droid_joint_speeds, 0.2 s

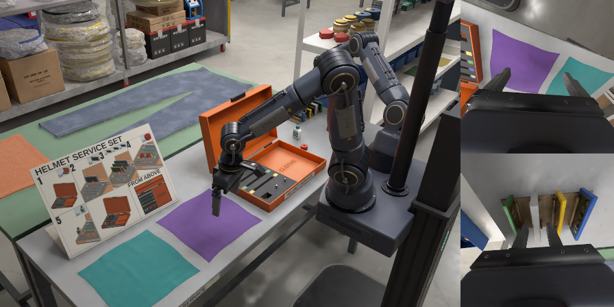R joints 16 52 -22 63 8 44 -30, 606 -465 64, 25 -1 -97, 6 100 0, 37. L joints 20 4 -27 110 -12 47 -27, 299 486 183, 10 3 -99, -23 97 0, 110. Torso joints 549. Base. Camera -356 1205 976, 56 -63 -54, -75 -66 0

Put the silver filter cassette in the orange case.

[0.00, 0.00, 0.00, 0.00, 0.00, 0.00, 0.00, 0.98, 0.00, 0.00, 0.00, 0.00, 0.00, 0.00, 0.00, 0.00, 0.000, 0.000, 0.000, 0.00]
